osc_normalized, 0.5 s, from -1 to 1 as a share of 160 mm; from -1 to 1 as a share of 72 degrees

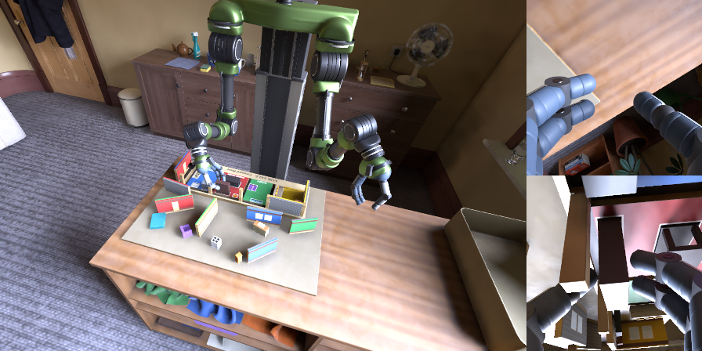R 463 -103 81, -6 51 -86, -100 -6 3, 27, tips 0 -23 146, 12 21 146, -12 21 147. L 543 450 266, 31 15 -94, 51 81 30, 30, tips 0 24 145, 12 -23 147, -12 -23 147. Base. Camera 1141 230 825, -72 -15 -68, -28 96 8

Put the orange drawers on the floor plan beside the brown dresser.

[0.012, -0.170, 0.386, -0.037, -0.002, -0.072, 0.54, 0.000, -0.006, 0.000, 0.000, 0.011, 0.000, 0.000, 0.007, 0.000, 0.210, -0.391, -0.094, -0.027, 0.049, 0.007, 0.55, 0.000, 0.000, 0.000, 0.000, 0.007, 0.000, 0.000, 0.007, 0.000, 0.000, 0.000, 0.000]
